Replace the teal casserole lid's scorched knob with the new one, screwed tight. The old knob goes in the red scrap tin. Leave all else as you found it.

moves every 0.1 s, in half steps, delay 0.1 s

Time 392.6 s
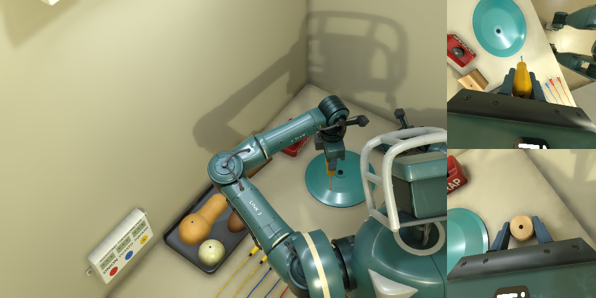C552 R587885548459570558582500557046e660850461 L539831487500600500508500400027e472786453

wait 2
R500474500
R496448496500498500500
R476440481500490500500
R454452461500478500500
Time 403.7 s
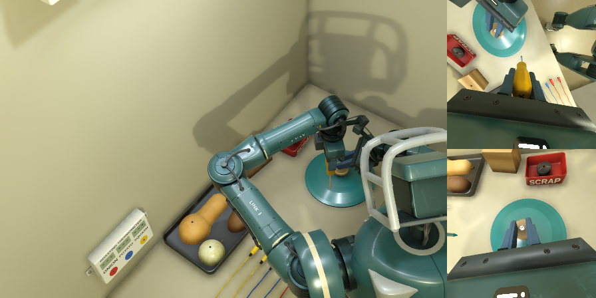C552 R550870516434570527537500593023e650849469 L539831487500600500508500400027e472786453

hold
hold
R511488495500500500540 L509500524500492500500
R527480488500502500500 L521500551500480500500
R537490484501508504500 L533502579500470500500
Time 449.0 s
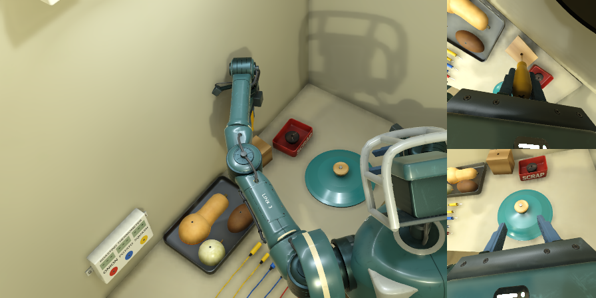C552 R570856505435567535548500588064e672844459 L484835534500600500526500596027e483787459

L501500501
hold
hold
hold
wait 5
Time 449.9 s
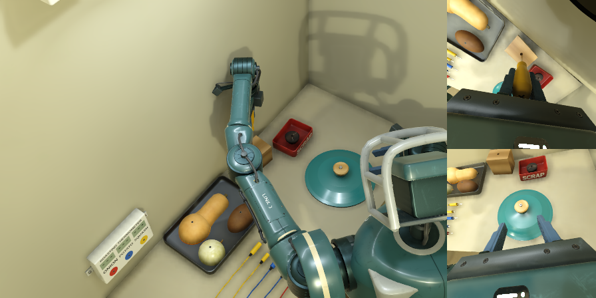C552 R570856505434567535548500588064e672844459 L484835534500600500527500596027e483787459

L500512497
L500528497
L497538497
L499544499
L500556500
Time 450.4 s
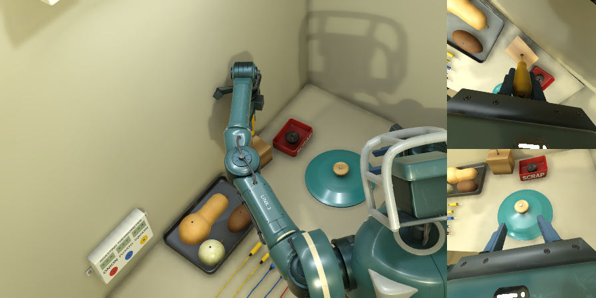C552 R570856505434567535548500588064e672844459 L484840534500600500527500596027e481790459

L500566500
L500558500
L500540500
R500500500 L500518500
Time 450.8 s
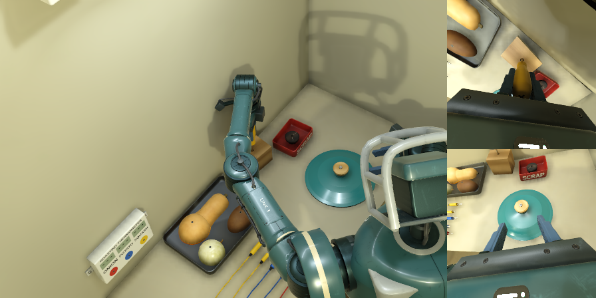C552 R570856505435567535548500588064e672844459 L484852534499600500527500596027e480796458

hold
hold
hold
hold
L500500500500500500525
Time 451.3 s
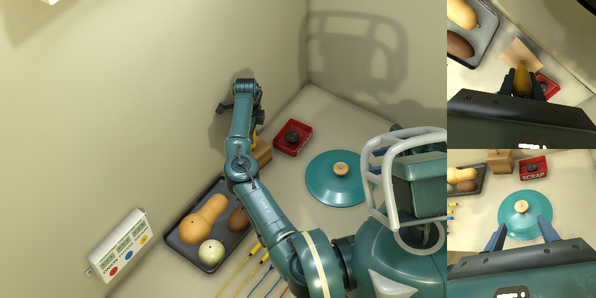C552 R570856505435567535548500588064e672844459 L484855534500600500527500596027e480797458

hold
hold
hold
hold
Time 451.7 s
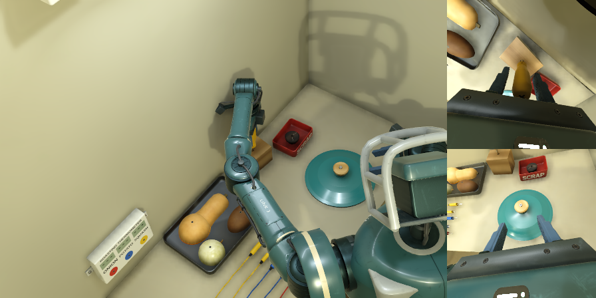C552 R570856505434567535548500588064e672844459 L484855534500600500527500596052e480797458

hold
L500486500
L500462500
L500434500
L500412497
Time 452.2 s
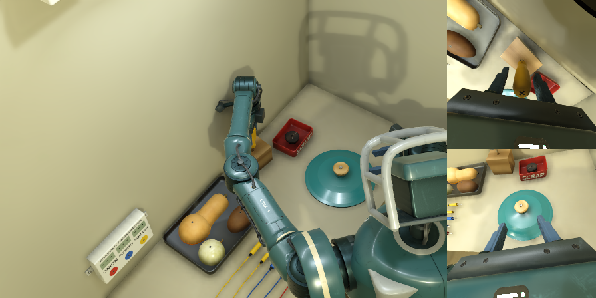C552 R570856505434567535548500588064e672844459 L484851534500600500527500596052e480795458

L509406486
L525418462
L531442448
L528466451
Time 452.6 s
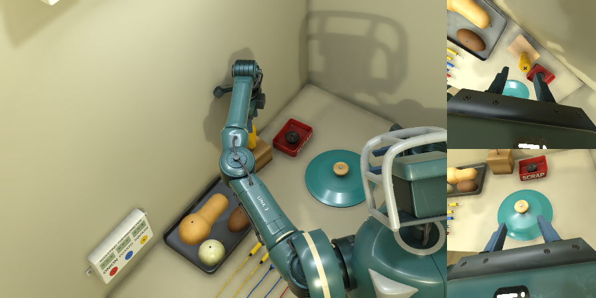C552 R570856505434567535548500588064e672844459 L486833530499600500527500596052e477787456

L521484467
L510494485
hold
hold
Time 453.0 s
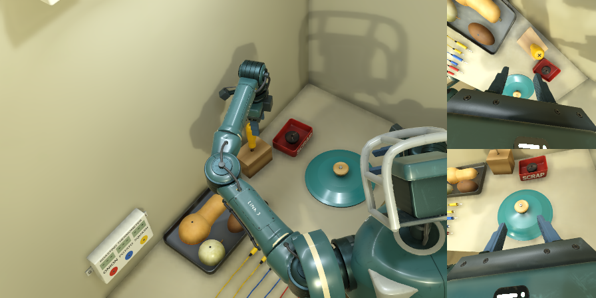C552 R570856505434567535548500588064e672844459 L491828523499600500527500596052e470784451

hold
hold
hold
hold
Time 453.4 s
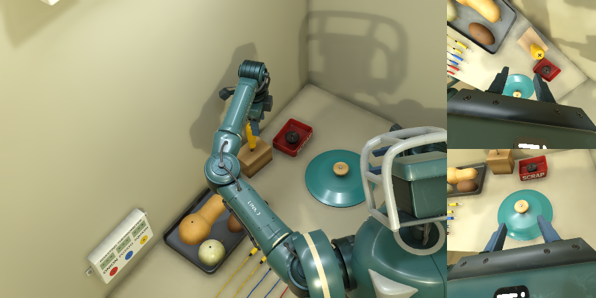C552 R570856505434567535548500588064e672844459 L491828523500600500526500596052e470784451

hold
hold
hold
hold
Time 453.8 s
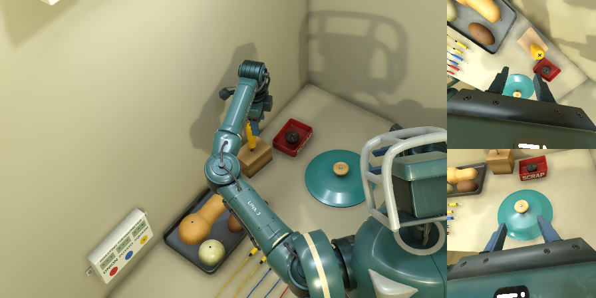C552 R570856505434567535548500588064e672844459 L491828523500600500526500596052e470784451

done
